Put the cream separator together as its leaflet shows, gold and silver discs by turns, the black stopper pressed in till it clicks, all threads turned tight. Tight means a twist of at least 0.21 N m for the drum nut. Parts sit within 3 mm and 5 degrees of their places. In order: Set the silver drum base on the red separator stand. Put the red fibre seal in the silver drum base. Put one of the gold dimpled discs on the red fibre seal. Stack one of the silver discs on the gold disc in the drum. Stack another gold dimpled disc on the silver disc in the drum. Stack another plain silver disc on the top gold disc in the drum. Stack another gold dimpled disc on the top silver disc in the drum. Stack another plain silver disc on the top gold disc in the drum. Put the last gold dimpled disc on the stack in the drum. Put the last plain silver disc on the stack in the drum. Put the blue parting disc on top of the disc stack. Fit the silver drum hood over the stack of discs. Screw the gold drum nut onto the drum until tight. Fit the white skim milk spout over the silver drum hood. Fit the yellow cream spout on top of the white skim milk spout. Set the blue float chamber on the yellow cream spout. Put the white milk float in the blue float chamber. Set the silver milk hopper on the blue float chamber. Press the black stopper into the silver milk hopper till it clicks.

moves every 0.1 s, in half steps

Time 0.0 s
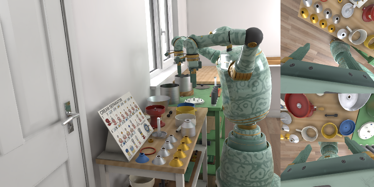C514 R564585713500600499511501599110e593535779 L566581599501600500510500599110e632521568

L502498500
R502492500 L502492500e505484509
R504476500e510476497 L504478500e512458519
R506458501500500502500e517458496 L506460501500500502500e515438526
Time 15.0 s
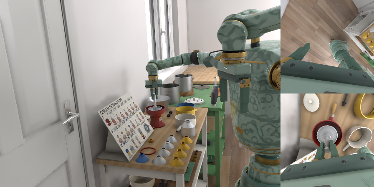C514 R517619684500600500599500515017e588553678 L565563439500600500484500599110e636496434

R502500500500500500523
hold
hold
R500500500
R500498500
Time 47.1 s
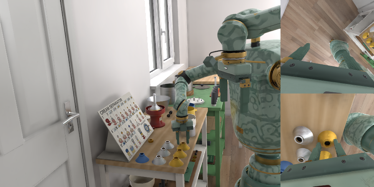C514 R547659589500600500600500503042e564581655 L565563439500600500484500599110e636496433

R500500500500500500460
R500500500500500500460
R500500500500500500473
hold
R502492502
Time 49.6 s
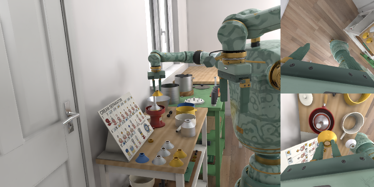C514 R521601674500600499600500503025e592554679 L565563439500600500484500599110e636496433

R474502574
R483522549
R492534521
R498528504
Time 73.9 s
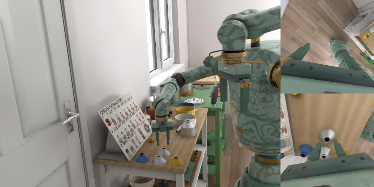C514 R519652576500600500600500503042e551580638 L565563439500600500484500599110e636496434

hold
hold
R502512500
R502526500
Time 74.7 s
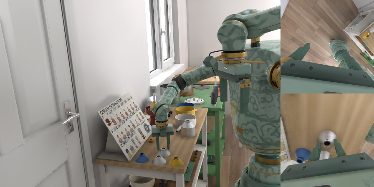C514 R519659576500600500600500503042e552584637 L565563439500600500484500599110e636496434

hold
R500498500500500500460
R500498500500500500460
R500498500500500500467
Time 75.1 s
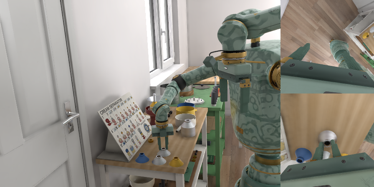C514 R519659576500600500600500503025e552584637 L565563439500600500484500599110e636496434

hold
R500498502
R500486504
R501472510
R500458536
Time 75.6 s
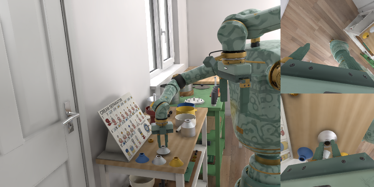C514 R519655578500600500600500503025e552582638 L565563439500600501484500599110e636496434

R499452566
R499448586
R498446594
R498444596
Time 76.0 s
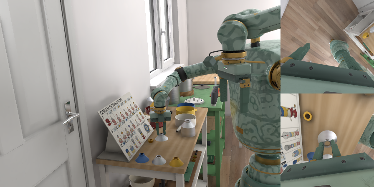C514 R518644596499600500600501503025e558574652 L565563439500600501484500599110e636496434

R500444595
R498442594
R498442596
R498444596
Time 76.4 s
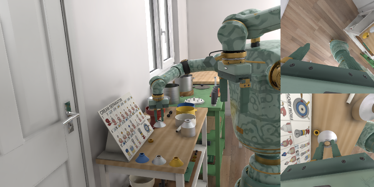C514 R518632617500600500600500503025e568565665 L565563439500600501484500599110e636496434

R498444596
R498444596
R498444594
R496444594
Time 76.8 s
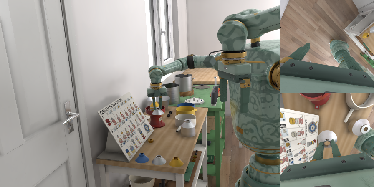C514 R518620637500600500600500503025e579559673 L565563439500600501484500599110e636496434

R496442594
R498442594
R498444594
R498446596
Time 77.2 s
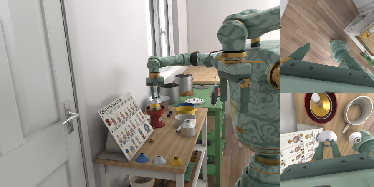C514 R518607657500600499600500503025e586555677 L565563439500600501484500599110e636496434

R496450598
R496460600
R498472600
R497494584
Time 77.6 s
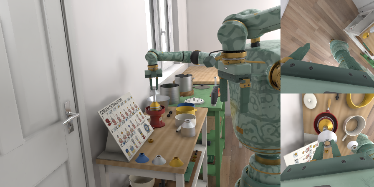C514 R517600678500600499600500503025e589553678 L565563439500600500484500599110e636496434

R498514560
R499528532
R499532512
R500520502
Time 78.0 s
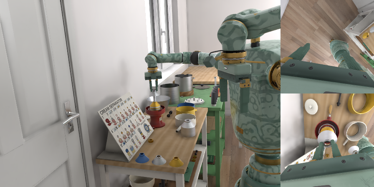C514 R517606685500600500600500503025e589554678 L565563439500600501484500599110e636496434

hold
hold
R500508500
R500520500
R500532498
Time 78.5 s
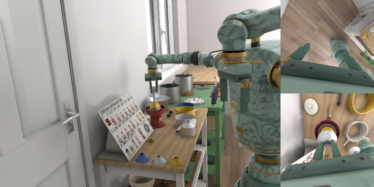C514 R517608685500600500600500503025e589555678 L565563439500600500484500599110e636496434

R500538498
R500542500
R502546500
R502544500
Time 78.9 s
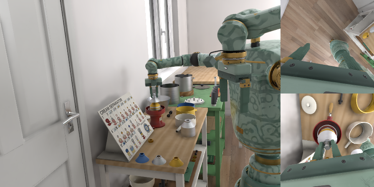C514 R517617685500600500600500503025e588556678 L565563439500600500484500599110e636496434

R502534500
R500518500
hold
hold
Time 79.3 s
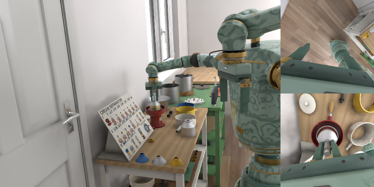C514 R517622684500600500600500503025e588557678 L565563439500600500484500599110e636496434

hold
R502500500500500500517
hold
hold
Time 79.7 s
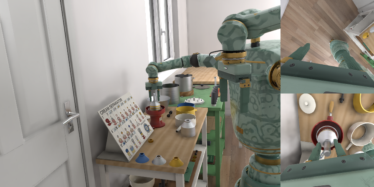C514 R517622684500600500600500503042e588557678 L565563439500600500484500599110e636496434

hold
R500490500
R500476500
R500454500
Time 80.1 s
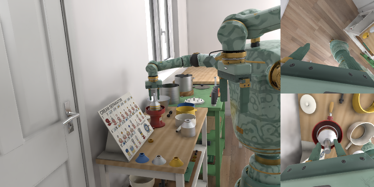C514 R517619684500600500600500503042e588557678 L565563439500600500484500599110e636496434

R502430498
R503428490
R502448480
R504480460
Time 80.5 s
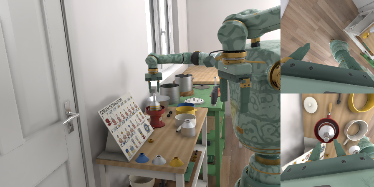C514 R517606682500600500600500503042e589555678 L565563439500600500484500599110e636496434

R507508434
R511524411
R514530399
R515532395
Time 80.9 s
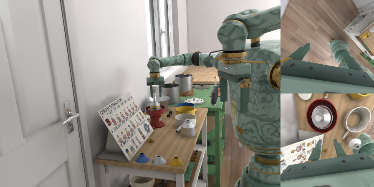C514 R519610665500600501600500503042e590555678 L565563439501600500484500599110e636496434

R513534393e483502494
R513536391
R513534391
R515536393
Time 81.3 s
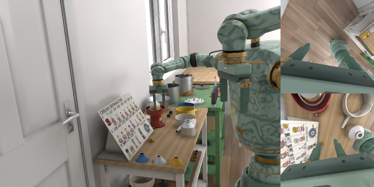C514 R521618642500600501600500503042e585557676 L565563439501600500484500599110e636496434

R513534395
R513534393
R513534393500502500500
R513532393
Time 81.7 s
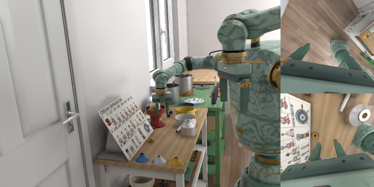C514 R524627617500600501600500502042e574561670 L565563439500600500484500599110e636496434

R513532393
R513534393
R513534393e442524440
R513534395
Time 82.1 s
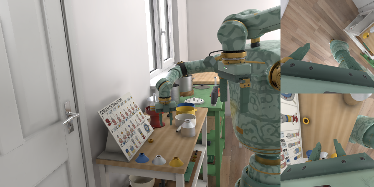C514 R527634593500600501600500502042e561567658 L565563439501600500484500599110e636496434

R513532395
R515532395
R513532393
R511534393
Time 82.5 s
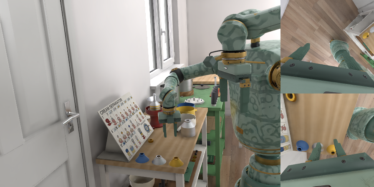C514 R529641571500600501600500502042e550574641 L565563439500600500484500599110e636496434

R513534393
R512532401
R511528413
R507528436
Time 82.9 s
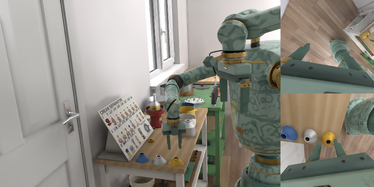C514 R531648552500600501600500502042e545580621 L565563439500600500484500599110e636496434

R503530466
R501522490
R498510500
hold
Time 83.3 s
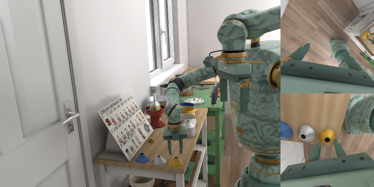C514 R531652548500600501600500502042e545583616 L565563439500600500484500599110e636496434

hold
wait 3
R502500502
hold
hold
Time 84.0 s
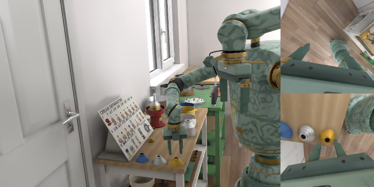C514 R532652548500600501600500502042e546583617 L565563439500600501484500599110e636496434

hold
R500512500
R500524500498500500500
R500530500
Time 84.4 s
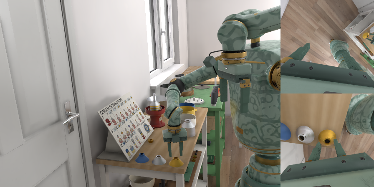C514 R531656548500600500600500502042e546584616 L565563439500600501484500599110e636496434

R500528500
R502518500
hold
hold
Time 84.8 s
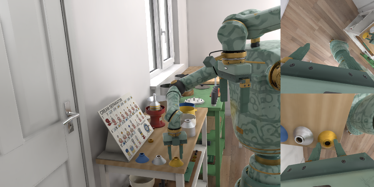C514 R531659548500600500600500502042e547587616 L565563439500600500484500599110e636496434

R500500500500500500460
R500500500500500500460
R502500500500500500473
R502500500
R502498500
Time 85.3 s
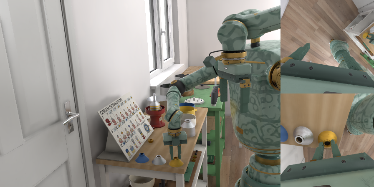C514 R531659548500600500600500502025e547587616 L565563439500600500484500599110e636496434

R502486502
R499472506
R495466526e501486530
R495466552
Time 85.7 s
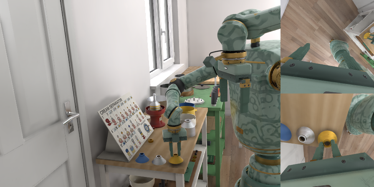C514 R531655549500600500600500502025e547584619 L565563439500600501484500599110e636496434

R492462578
R490456595
R489452603
R489452603
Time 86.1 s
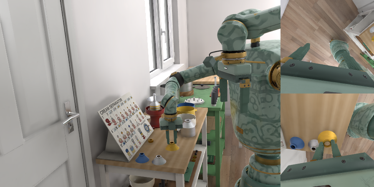C514 R529646569500600499600500502025e550577637 L565563439500600501484499599110e636496434

R487452603
R487452605
R489452605
R489452605
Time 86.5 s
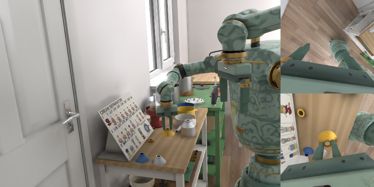C514 R527635591500600499600500502025e559568655 L565563439500600501484499599110e636496434

R487454605
R487454605
R487452603
R489452603
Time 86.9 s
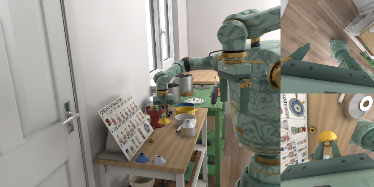C514 R524625613500600499600500502025e571561668 L565563439500600501484500599110e636496434

R489452603
R487452605
R487452605
R487454605
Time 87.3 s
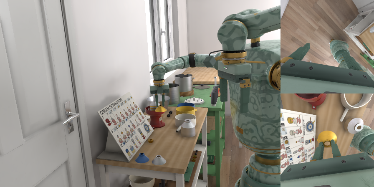C514 R522616633500600499600500502025e583556675 L565563439500600501484500599110e636496434

R487452603
R487452603
R487454605
R487458607
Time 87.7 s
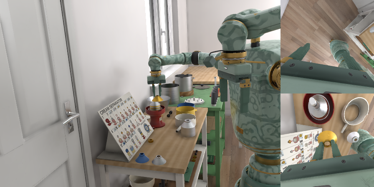C514 R520606655500600499600500502025e589554678 L565563439500600501484500599110e636496434

R487464607
R487474605
R489494591
R491514569
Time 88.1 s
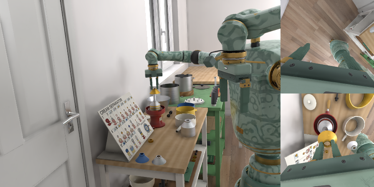C514 R518600678500600498600500502025e589553678 L565563439500600500484500599110e636496434

R494528540
R497532514
R498520500
R500508498
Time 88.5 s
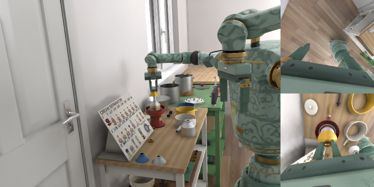C514 R517606685500600500600500502025e588554678 L565563439500600500484500599110e636496434

hold
hold
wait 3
R500498498
hold
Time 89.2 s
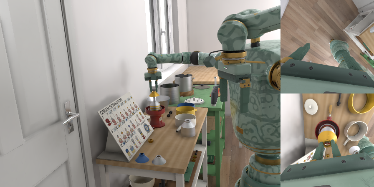C514 R517606685500600500600500502025e588554678 L565563439500600500484500599110e636496434

hold
hold
R502508500
R504518500
R504526500
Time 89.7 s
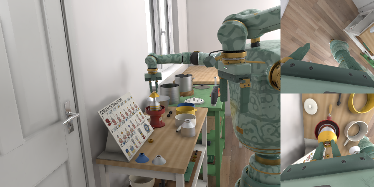C514 R517608684500600500600500502025e589554678 L565563439500600500484500599110e636496434

R502532502
R500538500
R500544500
R500540500
